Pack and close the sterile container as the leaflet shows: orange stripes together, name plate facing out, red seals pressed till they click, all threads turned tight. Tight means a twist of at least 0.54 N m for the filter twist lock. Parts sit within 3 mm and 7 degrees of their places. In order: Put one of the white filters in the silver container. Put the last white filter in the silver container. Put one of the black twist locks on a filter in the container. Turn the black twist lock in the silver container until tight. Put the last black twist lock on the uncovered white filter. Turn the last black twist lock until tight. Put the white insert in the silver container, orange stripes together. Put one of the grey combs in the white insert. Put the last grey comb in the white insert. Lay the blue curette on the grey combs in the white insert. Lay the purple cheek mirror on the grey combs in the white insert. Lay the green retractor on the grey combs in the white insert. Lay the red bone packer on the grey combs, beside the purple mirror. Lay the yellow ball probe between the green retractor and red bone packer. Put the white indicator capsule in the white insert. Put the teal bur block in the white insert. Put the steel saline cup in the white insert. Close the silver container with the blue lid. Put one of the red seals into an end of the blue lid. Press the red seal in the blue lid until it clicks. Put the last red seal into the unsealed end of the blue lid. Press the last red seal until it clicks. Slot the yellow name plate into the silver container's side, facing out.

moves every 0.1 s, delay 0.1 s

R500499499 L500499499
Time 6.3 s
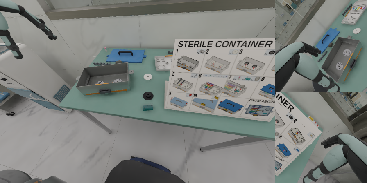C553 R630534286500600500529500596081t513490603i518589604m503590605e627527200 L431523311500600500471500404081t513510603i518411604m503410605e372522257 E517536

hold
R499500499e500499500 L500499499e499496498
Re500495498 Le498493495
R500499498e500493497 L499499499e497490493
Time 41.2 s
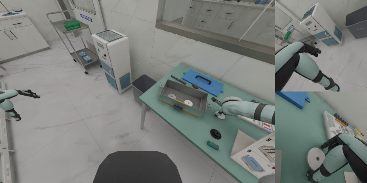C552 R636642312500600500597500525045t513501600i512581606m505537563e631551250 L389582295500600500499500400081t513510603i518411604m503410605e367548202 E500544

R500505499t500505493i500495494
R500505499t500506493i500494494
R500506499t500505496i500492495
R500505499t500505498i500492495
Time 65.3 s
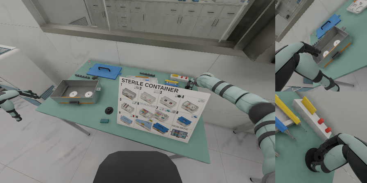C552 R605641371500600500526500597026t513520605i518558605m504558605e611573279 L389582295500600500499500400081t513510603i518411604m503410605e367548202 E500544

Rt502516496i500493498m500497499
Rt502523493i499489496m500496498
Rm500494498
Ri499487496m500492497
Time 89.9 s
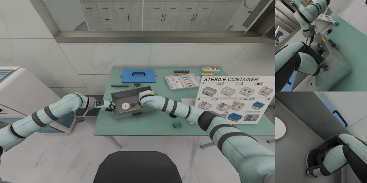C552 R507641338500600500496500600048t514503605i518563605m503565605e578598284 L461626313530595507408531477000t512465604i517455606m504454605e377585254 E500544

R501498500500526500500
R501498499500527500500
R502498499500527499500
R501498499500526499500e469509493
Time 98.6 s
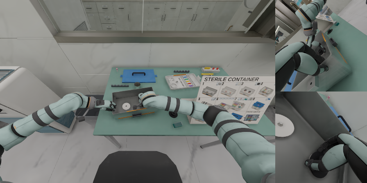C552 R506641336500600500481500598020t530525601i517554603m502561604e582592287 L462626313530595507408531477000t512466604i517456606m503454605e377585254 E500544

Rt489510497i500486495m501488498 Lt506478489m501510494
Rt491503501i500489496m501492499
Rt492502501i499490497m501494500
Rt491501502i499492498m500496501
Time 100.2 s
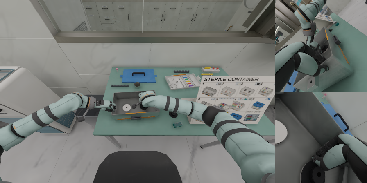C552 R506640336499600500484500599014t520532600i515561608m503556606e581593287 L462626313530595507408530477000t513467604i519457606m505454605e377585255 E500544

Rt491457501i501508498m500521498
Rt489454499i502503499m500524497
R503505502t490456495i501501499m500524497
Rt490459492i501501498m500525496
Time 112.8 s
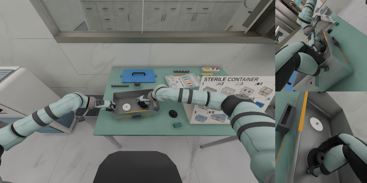C552 R509641331500600500409500542049t514506605i518566605m503568605e594577291 L462626313530595507407530477000t512467604i518457606m501454605e377585255 E500544

hold
Lm501511493
hold
hold
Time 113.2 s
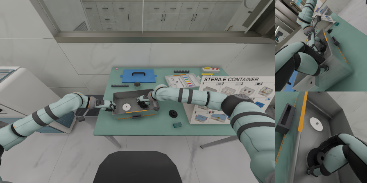C552 R509641331500600500409500542048t514506605i519566605m503568605e594577291 L462626313530595507408530477000t513467604i518456606m505454605e377585255 E500544

R501500499500511500500 Lt505477489m498512493
R500500499500522500500
R501500500500527500500
R501499501500527500500
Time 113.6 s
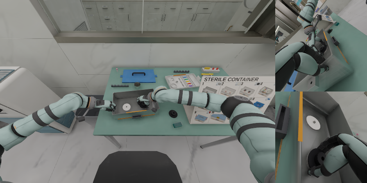C552 R509641331500600500417500556048t510506604i520565605m503568605e594579289 L462626314530595507408531477000t513467604i518456606m507454604e377585255 E500544

R502499501500521500500t510538491i497477493 Lm497513492
R501499499500495500500 L500499499
Rt518538492i496478494 Lt506477489m498512492
Lt507477489m501510495
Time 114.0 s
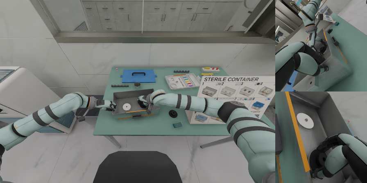C552 R509641330500600500428500570047t503506604i520563605m504569605e594583288 L462626314530595507408531477000t512466604i518456606m503454605e377586255 E500544

Rt516539491
Lm499512494
R501499500500502500500 Lm501511494
R501499500500505500500
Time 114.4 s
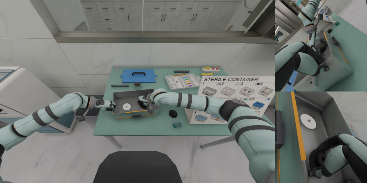C552 R509641330499600499426500567047t508506604i520563605m504568605e594582288 L462626314530595507408530477000t512467604i518457606m503454605e377586255 E500544

R500499500500507500500t514540490
R500499500500506500500 Lt507477489m499512493
Rt515540490
hold
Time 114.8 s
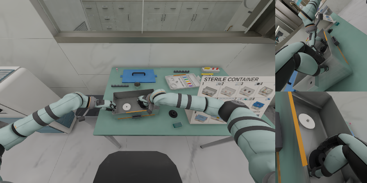C552 R509641330499600499429500571047t508506604i520563605m504568605e594583288 L462626314530595508408530477000t513467604i518456606m505454605e377586255 E500544

Rt516540490
Rt512529496i497484496m500489498
Rt503509500i499495499m500497499
Rt499500500i500501500m500501500
Rt499499500i500501500m500501500
Rt500499500i500502500m500502500
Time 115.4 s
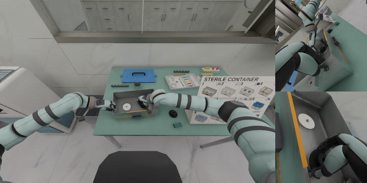C552 R508641330499600499430500571050t508504604i520564605m504569605e593583288 L462626314530595507408531477000t512467604i518456606m504454605e377586255 E500544

R501499500t501498500i500502500m500502500
Rt502496500i499508500m499506500
Rt503494500i499515500m499512500
Rt503497500i498516499m499513500 Lt508477489m500511494
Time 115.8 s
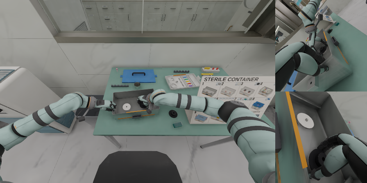C552 R509641331499600500431500572056t508501604i520568605m504572605e593584288 L462626314530595507408530477000t513467604i518457606m504454605e377586255 E500544

Rt503500500i498508499m499511500
Ri499500500 L501498499t505483493i499513494m501508496
Ri500497501 L501497499t502495499i500504499m502503499
R500498499t501501500m500500501 L501496499t500501500i499499500m502499500
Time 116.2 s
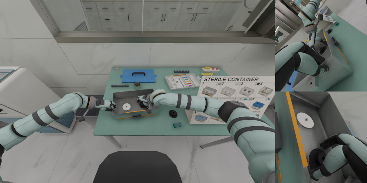C552 R509641331499600500431500572072t512499604i518581605m503586605e593584288 L462626314529595507407530477000t513467604i518457606m502454605e377585255 E500544

R501497499m500499500 Li499499500m500498500
R501495499m500496500 Lt500501499i499498499m500498499
R500492499m500494500 L500498499t500500499i500495501m500497500
R500490499m500494500 Lt500504499i500490499m501494500
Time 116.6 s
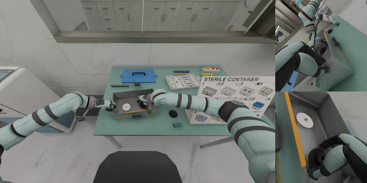C552 R509640331499600499431500572069t513500604i518579606m503585605e594583288 L462625314530595507408531477004t512471605i518456606m503452605e377585255 E500544

L500496499t500510500i500483498m500490501
R501497499 L501493499t500509500i500487498m500493500
L501489499t500505500i500494499m500496500
L501487499t500501500i500500501
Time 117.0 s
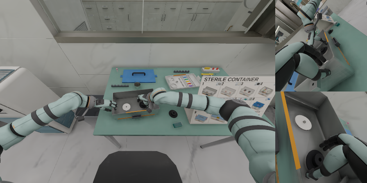C552 R509638331499600499431500572066t513500604i518579606m503579605e594582288 L462624314530595507408531477023t512478604i517442605m503444605e377584255 E500544

L501491499
hold
hold
hold
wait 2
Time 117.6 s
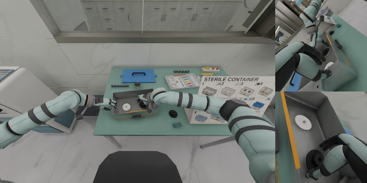C552 R509638331499600499431500572066t513500604i518579606m503579605e594582288 L462621314530595507408531477024t512479604i517442606m504443605e376583256 E500544

L501497498
hold
hold
R500497499 L501497499m500499500
R500488499 L506489499t500506500i500494499m500494500
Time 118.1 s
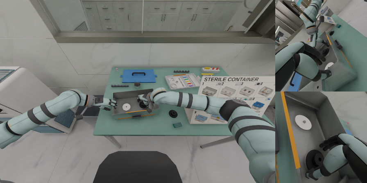C552 R509638331499600499431500572066t513500604i518579606m503579605e594582288 L462620313530595507408531477024t512479604i517442606m504443605e376582256 E500544

R501476499 L513480499500499501500t500510500i500490499m500490500
R501463499 L529479500499498503500i500491500
R502454500500501500500 L544482500499497504500
R510451501500503500500 L552488501499496504500
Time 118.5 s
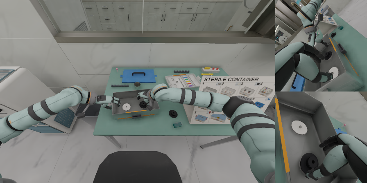C552 R509628331499600500431500572066t513500604i518579606m503579605e596577290 L469614314528596507407528475041t512487604i517434605m504434605e378580262 E500544

R519450502500506500500 L556493501499495504500e540516541
R526453503500508500500 L558496500499495505500e548518540
R531456504500510499500 L557497500498495505500e552514538
R534458504500511499500 L556498500498495504500
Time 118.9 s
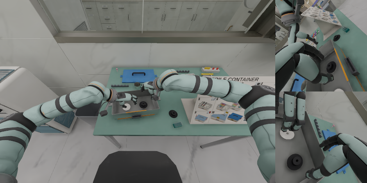C552 R516607332499600500437499578066t513500604i518579606m503579605e602563290 L492611314520598507407521469044t512489604i517432605m504433605e395585279 E500544

R535459505500511500500 L557499500499496504500
R536460505500511500500 L557498500499496505500
R537461505499512499500 L556498500498495505500
R536461505499512499500 L556499500498495504500
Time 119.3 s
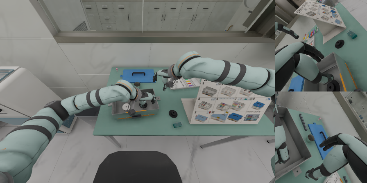C552 R531589334500600500451499587066t513500604i518579606m503579605e611549283 L517611314512599505408513462044t512489604i517432605m504433605e419587293 E500544

R535460505500512500500 L556499500498496504500
R534462505501512500500 L555500500498496504500
R530466505500510499500 L554504500498495504500
R523474503500508499500 L550514501498495503500
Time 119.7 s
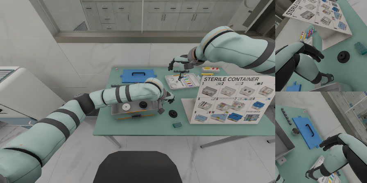C552 R547573336499600500468500595066t513500604i518579606m503579605e618537275 L542611315504600503410505456044t512489604i517432605m504433605e446583298 E500544

R515482502500506499500 L543525500498497502500e547495488
R507489501 L526535500499498501500e528494493
L508542500e511495498
R497499499500500500500 L499537500e504497500
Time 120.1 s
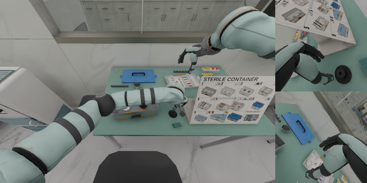C552 R555565338500600500477500597066t513500604i518579606m503579605e619533271 L560622315499600500413499451044t512489604i517432605m504432605e465579295 E500544

L498525500e503497500
L498512499
hold
L499499499
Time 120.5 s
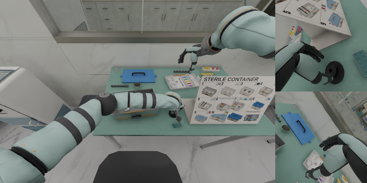C552 R555565338500600500477500597066t513500604i518579606m503579605e619533271 L560634315500600500413500451044t512489604i517432605m504432605e467578295 E500544

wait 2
R499498499
R498498499 L498498499
L497498499
R498498499
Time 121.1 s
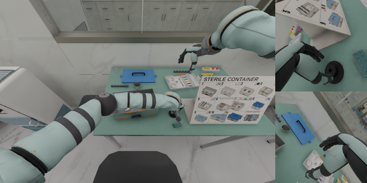C552 R555565338500600500477500597066t513500604i518579606m503579605e619533271 L560635315500600500413500451044t512489604i517432605m504432605e467579295 E500544

hold
hold
L499504499e503499499
L499509498e504499499
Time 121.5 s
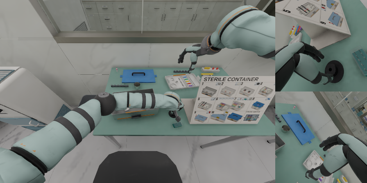C552 R555565338500600500477500597066t513500604i518579606m503579605e619533271 L560635315500600500413500451044t512489604i517432605m504432605e466579295 E500544

L499509498e505499499
L499508499500499500500e504498500
L499506499e504497500
L499505499e504498500
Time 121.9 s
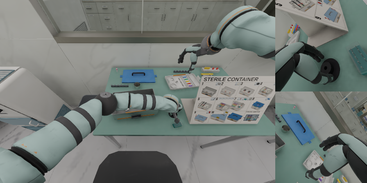C552 R555565338500600500477500597066t513500604i518579606m503579605e619533271 L560640315500600500413500450044t512489604i517432605m504432605e468578295 E500544

L499502499
hold
hold
Lt500494500i500505500m500505500
hold
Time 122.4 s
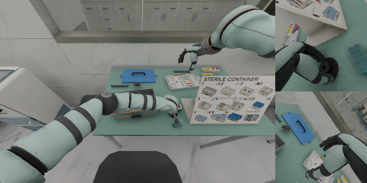C552 R555565338500600500477500597066t513500604i518579606m503579605e619533271 L560641315500600500413500450044t512489604i517432605m504433605e468577295 E500544

Li500505500m500505500
Lt500496500i500505500m500505500
Lt500496500i500506500m500505500
Lt500496500i500506500m500505500
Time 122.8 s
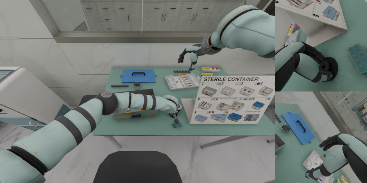C552 R555565338500600500477500597066t513500604i518579606m503579605e619533271 L560641315500600500413500450031t512483604i517439606m504440605e468577295 E500544

Lt500496500i500506500m500505500
Lt500501500i500506500m500505500
Lt500496499i500503499m500501500
Lt501486497i500507498m500502499
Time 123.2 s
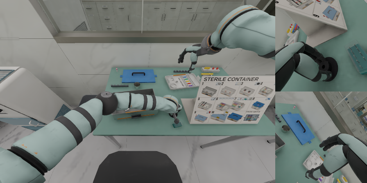C552 R555565338500600500477500597066t513500604i518579606m503579605e619533271 L560641315500600500413500450025t512483605i517445606m504444605e468577295 E500544

Lt502477494i500511496m500504498
Lt502477493i500513495m500506497
Lt502478493i499515495m500508497
hold
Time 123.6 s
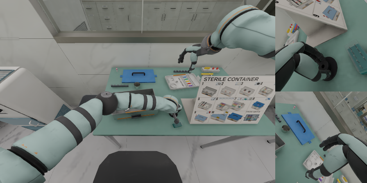C552 R555565338500600500477500597066t513500604i518579606m503579605e619533271 L560641315500600500413500450022t512479604i518445605m503444605e468577295 E500544

hold
hold
L499487499e501489504
L499474499e499481508
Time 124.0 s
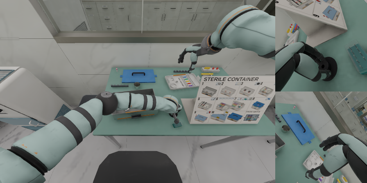C552 R555565338500600500477500597066t513500604i518579606m503579605e619533271 L560640315500600500413500450022t512479604i518445605m503444605e468577295 E500544

L499461499e497477510
L497452499e494473512
L488451501
L476457503500499500500
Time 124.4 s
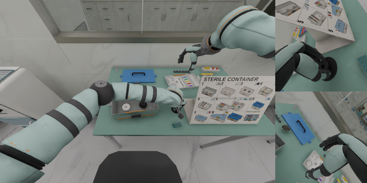C552 R555565338500600500477500597066t513500604i518579606m503579605e619533271 L559623315500600500413500450022t512479604i518445605m503444605e466567300 E500544

L462469505500498500500
L451482506500498501500
L445492507499498501500
L444497508499498500500
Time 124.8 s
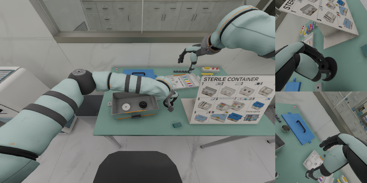C552 R555565338500600500477500597066t513500604i518579606m503579605e619533271 L541612318500600501415500448022t512479604i518445605m503444605e450559306 E500544

L445499508500497500500
L444500507500497501500
L444500507499498501500
L444500507499498501500
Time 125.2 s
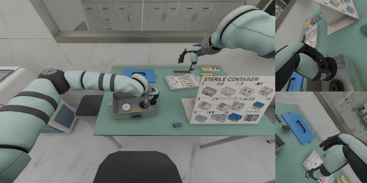C552 R555565338500600500477500597066t513500604i518579606m503579605e619533271 L518611322500600501417501444022t512479604i518445605m503444605e427558305 E500544

L444500507500497500500
L445501508500497500500
L448503507499498501500
L453506506499498501500e466493480
